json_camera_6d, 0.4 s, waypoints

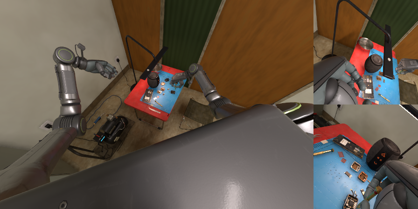R 169 -157 949, 1 52 85, -94 -28 18, 0, tips 22 43 128, 22 65 130, 8 54 74, -12 52 66, -26 50 60. L -252 -174 648, 74 57 35, -7 59 -81, 10, tips 21 -36 128, 21 -76 130, 7 -52 88, -12 -48 79, -25 -47 71. Camera 804, 0 -52 -85
{"right": {"position": [0.169, -0.157, 0.949], "rotation": [-0.329, 0.806, -0.491, -0.944, -0.276, 0.179], "gripper": 0.000, "thumb": [0.022, 0.043, 0.128], "index": [0.022, 0.065, 0.130], "middle": [0.008, 0.054, 0.074], "ring": [-0.012, 0.052, 0.066], "little": [-0.026, 0.050, 0.060]}, "left": {"position": [-0.252, -0.174, 0.648], "rotation": [0.664, -0.574, -0.480, -0.075, 0.587, -0.806], "gripper": 0.010, "thumb": [0.021, -0.036, 0.128], "index": [0.021, -0.076, 0.130], "middle": [0.007, -0.052, 0.088], "ring": [-0.012, -0.048, 0.079], "little": [-0.025, -0.047, 0.071]}}

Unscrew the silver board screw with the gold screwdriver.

{"right": {"position": [0.171, -0.157, 0.948], "rotation": [-0.871, 0.420, -0.254, -0.491, -0.743, 0.455], "gripper": 0.000, "thumb": [0.023, 0.054, 0.123], "index": [0.024, 0.056, 0.124], "middle": [0.008, 0.053, 0.075], "ring": [-0.012, 0.051, 0.067], "little": [-0.026, 0.050, 0.060]}, "left": {"position": [-0.252, -0.174, 0.648], "rotation": [0.664, -0.574, -0.480, -0.075, 0.587, -0.806], "gripper": 0.010, "thumb": [0.021, -0.036, 0.128], "index": [0.021, -0.076, 0.129], "middle": [0.007, -0.052, 0.088], "ring": [-0.012, -0.048, 0.078], "little": [-0.025, -0.047, 0.071]}}
